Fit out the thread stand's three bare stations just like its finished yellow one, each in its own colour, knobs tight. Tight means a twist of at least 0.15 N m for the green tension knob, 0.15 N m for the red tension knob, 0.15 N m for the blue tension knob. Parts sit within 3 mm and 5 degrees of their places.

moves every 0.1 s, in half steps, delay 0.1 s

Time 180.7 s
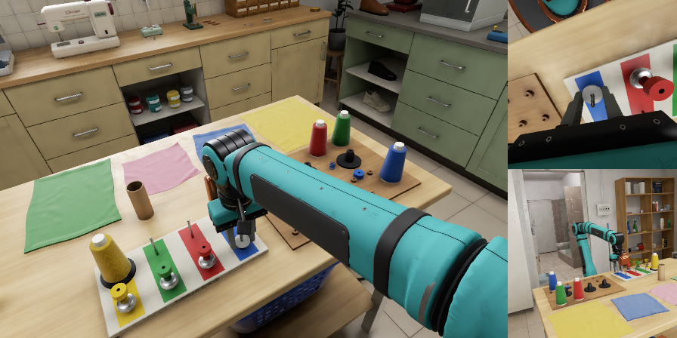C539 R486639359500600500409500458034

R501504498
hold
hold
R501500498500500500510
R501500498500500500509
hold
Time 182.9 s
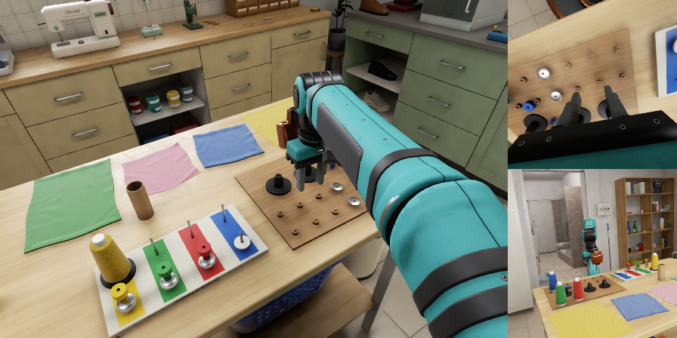C539 R530626391499600500409499459043

R602538566
R576534550
R549528531
R529524518
R515520507
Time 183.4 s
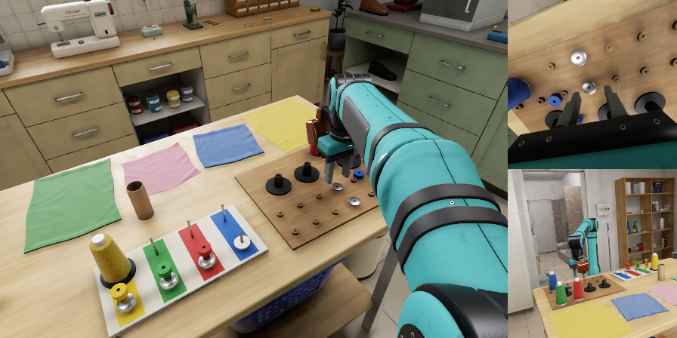C539 R548634403499600500409499458043

R505518502
R503514499
R501508498
hold
hold
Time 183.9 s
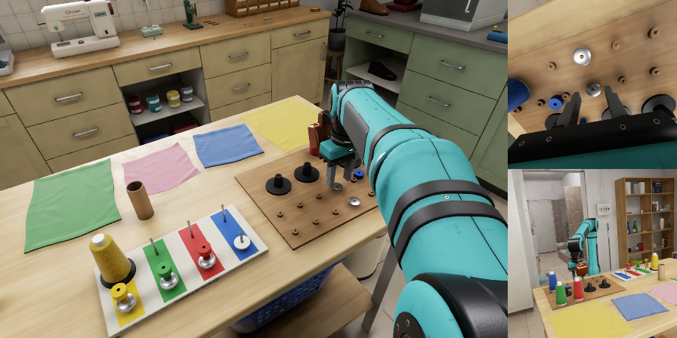C539 R549637404500600500409500458043

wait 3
R499498497
hold
hold
R499508497
R497516497
R497522497
R499520497
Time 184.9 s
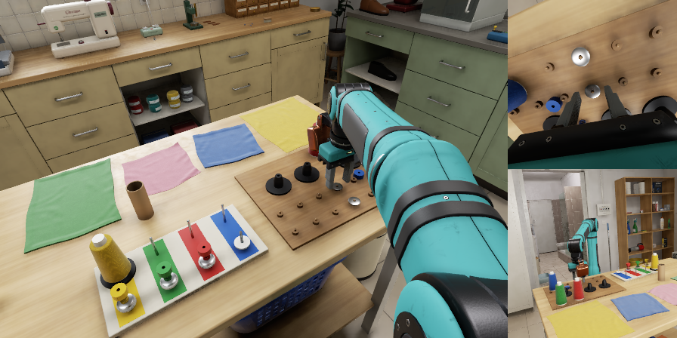C539 R549639403500600500409500458043

hold
R501504498
hold
hold
R501498498500500500477
hold
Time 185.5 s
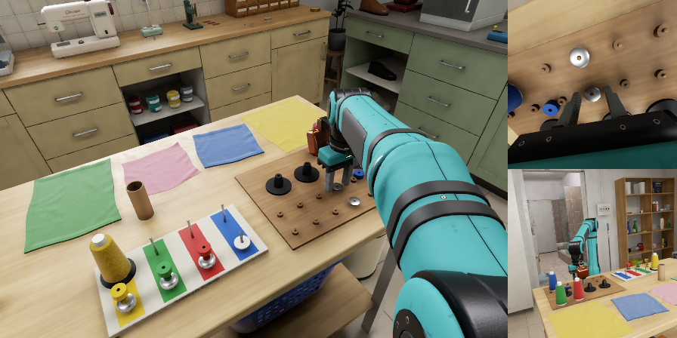C539 R549642403500600500409500458043

hold
hold
R499492497
R499480497
R487468490
R468460474
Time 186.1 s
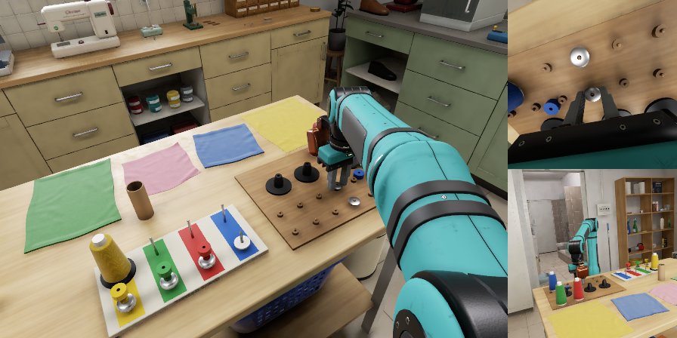C539 R549640403500600500409500458029

R438456454
R408456432
R389458416
R377462409
R373466407
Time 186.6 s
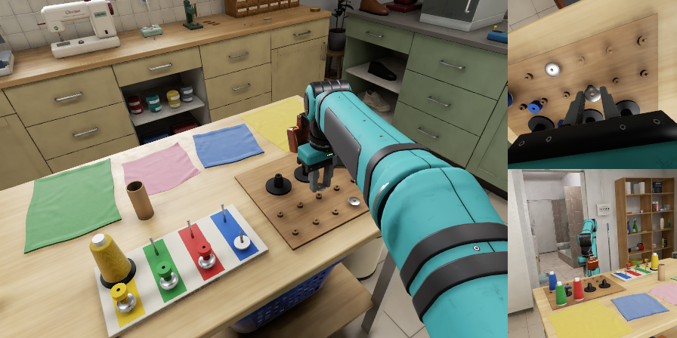C539 R532632392501600500409501458029

R371470406
R373472407
R375476408
R385482414
R398486425
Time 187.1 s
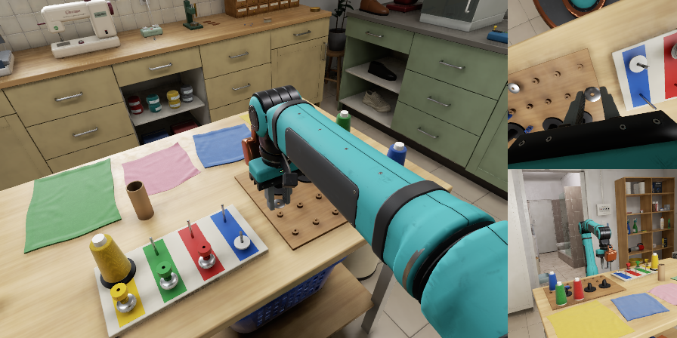C539 R505626373501600501409501458029

R416492437
R433496449
R449500461
R462502472
R474504479
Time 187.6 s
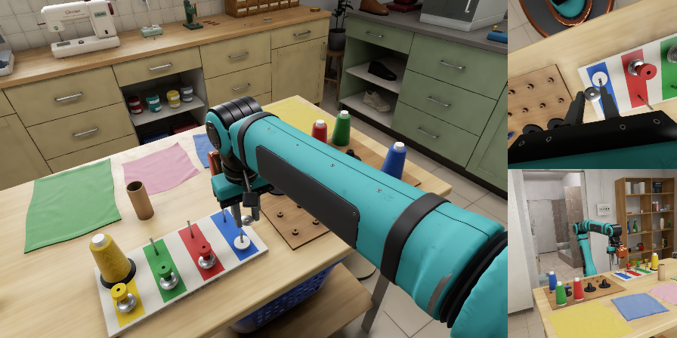C539 R489625361501600500409501458029

R484508486
R491510491
R495514496
R499514497
R501510498
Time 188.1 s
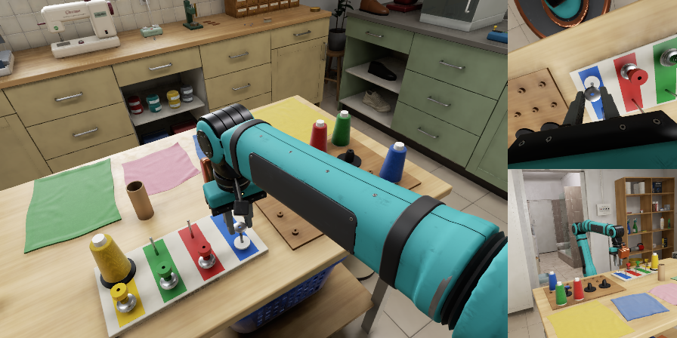C539 R486627359500600500409500458029

R501506498
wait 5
R503498499
hold
hold
R503498499
hold
hold
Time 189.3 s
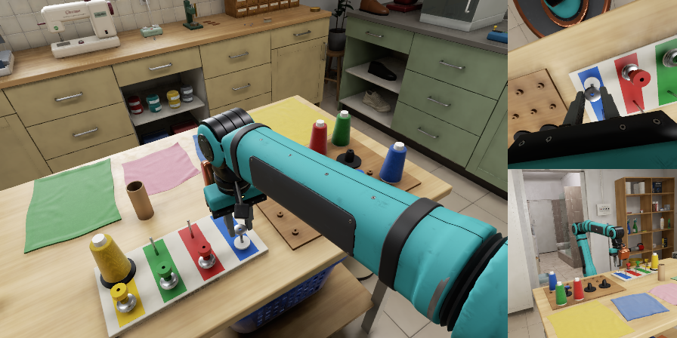C539 R486629359500600500409500458029

R501500498
R501504498
R503508499
R503510499
R503510499
R501512498
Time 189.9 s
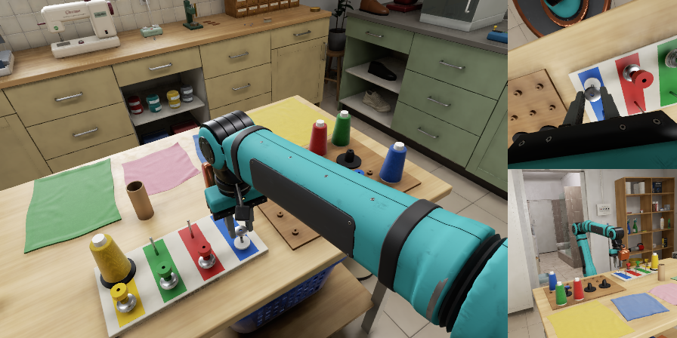C539 R486630359500600500409500458029

R501512498
R501512498
R501510498
R501510498
R501510498
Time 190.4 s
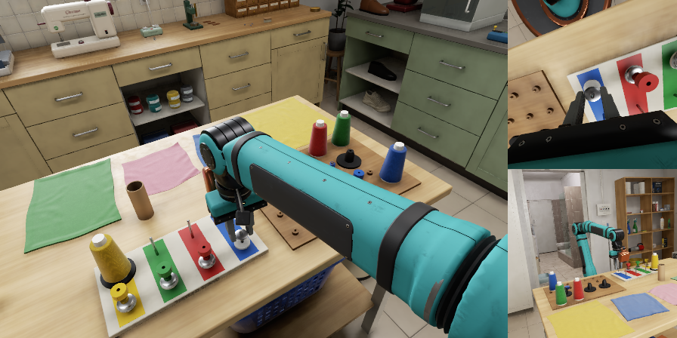C539 R486633359500600500409500458029

R503510499
R503510499
R503512499
R501512498
R501512498
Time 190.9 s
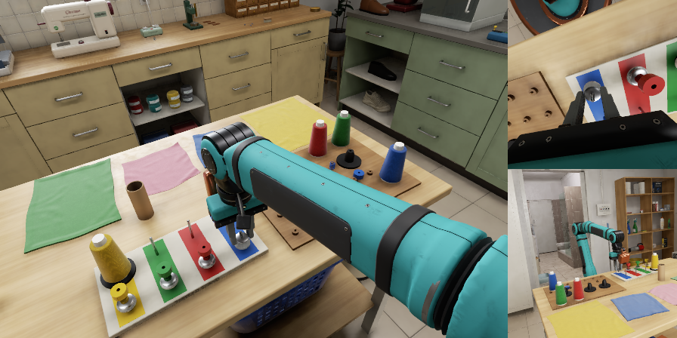C539 R486636359500600500409500458029

R501510498
R501510498
R501508498
hold
hold
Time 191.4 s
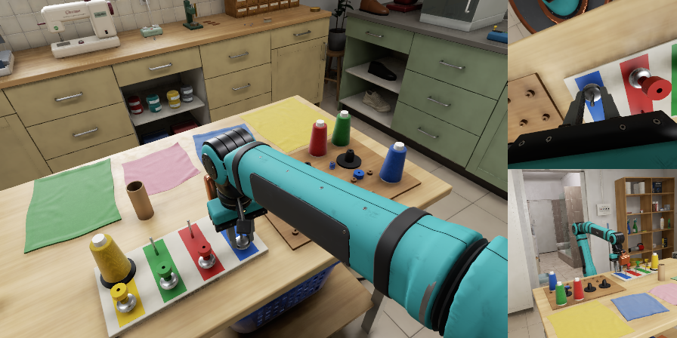C539 R486638359500600500409500458029

hold
R503498499500500500513
hold
hold
hold
R501496498
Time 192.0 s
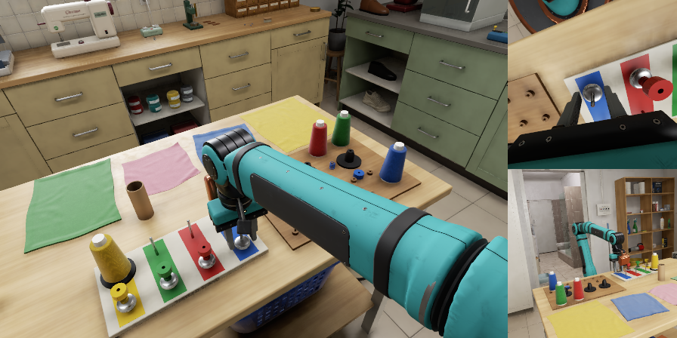C539 R486639359500600500409500458042

R501484498
R503466499
R514444504
R530430511
R567432526
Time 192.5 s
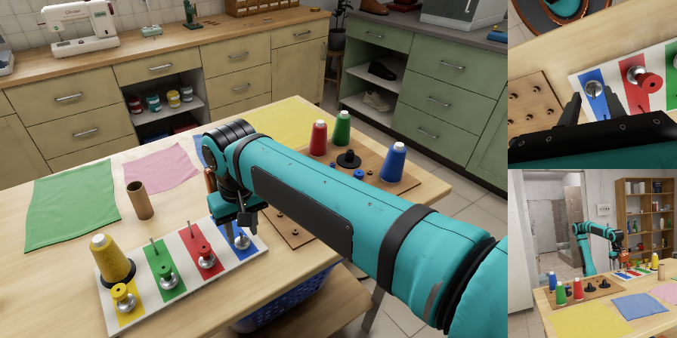C539 R487633359500600500409500458042

R600444541
R623464552
R633480556
R637494556
R637502556
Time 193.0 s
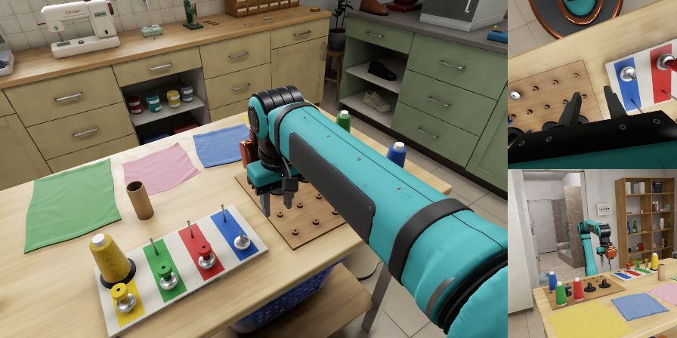C539 R509623369499600500409499458042

R639510557
R642518560
R644524561
R638530559
R626536551
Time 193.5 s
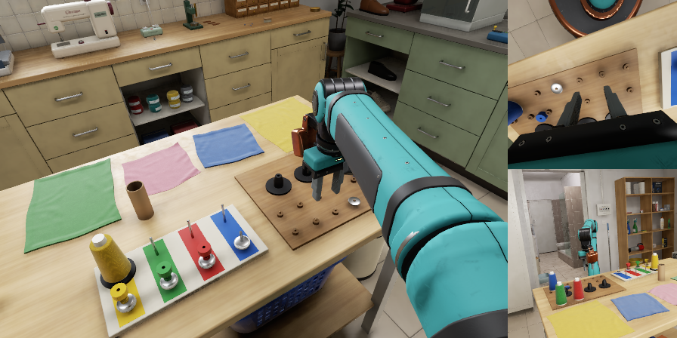C539 R538626382499600499409499459042

R603538540
R575536528
R547530517
R524526509
R511522505
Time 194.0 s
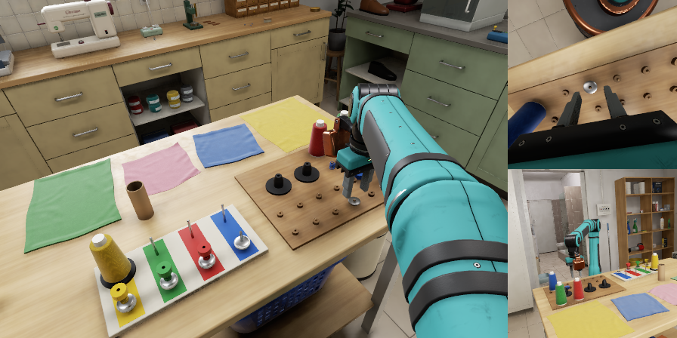C539 R556633389499600499409499459042

R504520500
R503514499
R501508498
hold
hold
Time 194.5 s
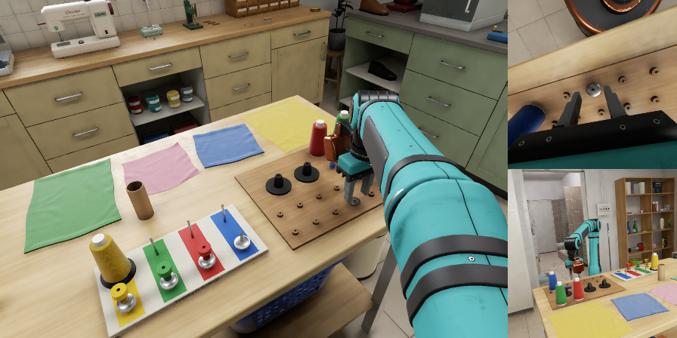C539 R557637389500600500409500458042

hold
R499508497
R499516497
R499522497
R499520497
hold
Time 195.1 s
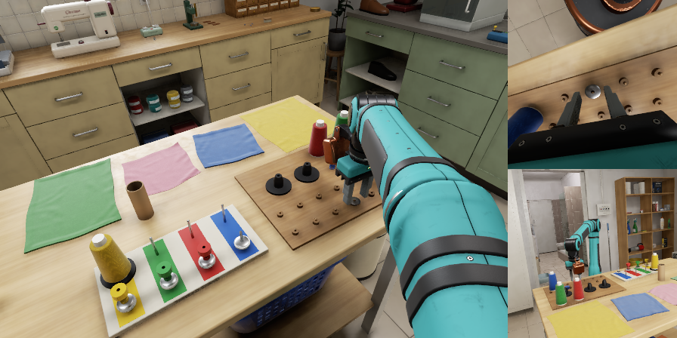C539 R557640389500600500409500458042

R501506498
hold
hold
hold
R501498498502500501479
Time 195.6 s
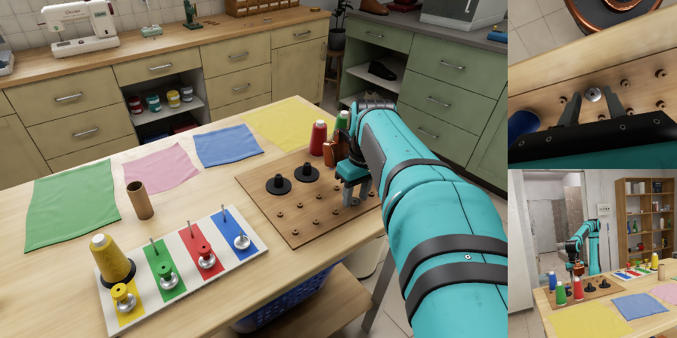C539 R557642389500600500409500458042

hold
hold
hold
R499496497
R499486497
R495474496
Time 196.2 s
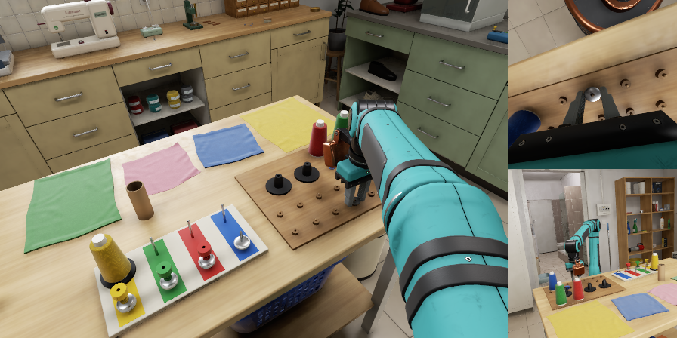C539 R557642389500600500409500458029

R477464487
R451460478
R414456461
R387456448
R367460439
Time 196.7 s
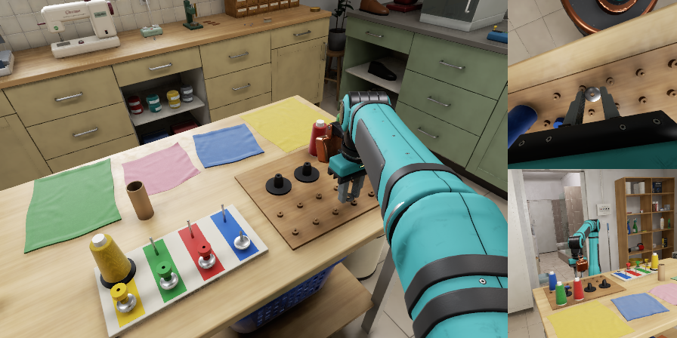C539 R549635386500600501409501458029

R360464436499500502500
R359468438
R363472439
R367476439
R369478440
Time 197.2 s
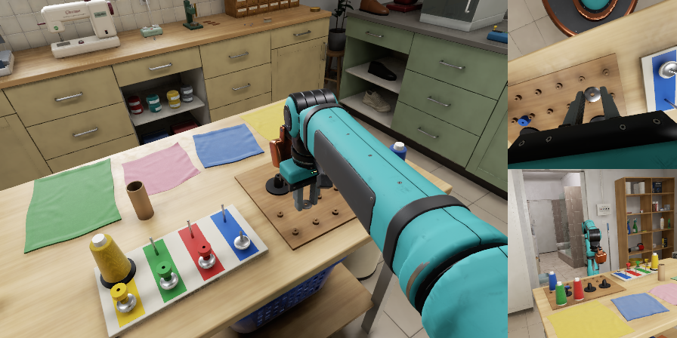C539 R520628374501600501409501458029

R378484444
R390488452
R410492461
R427496467
R445500475
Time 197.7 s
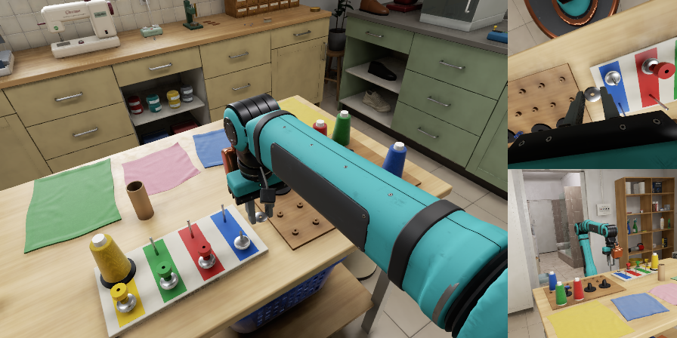C539 R496625363501600501409501458029

R460504482
R473506488
R484508492
R492512494
R497514497
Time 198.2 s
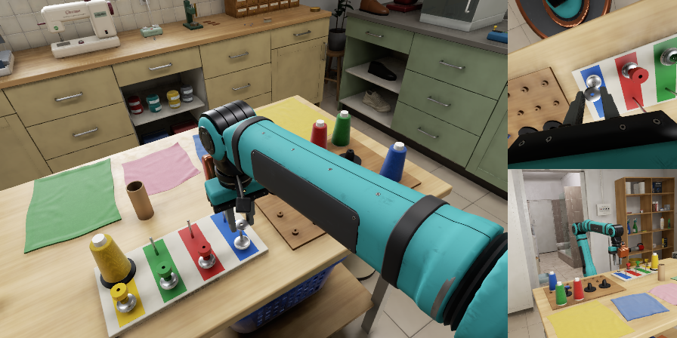C539 R487626359500600500409500458029

R499514497
R501510498
hold
hold
hold
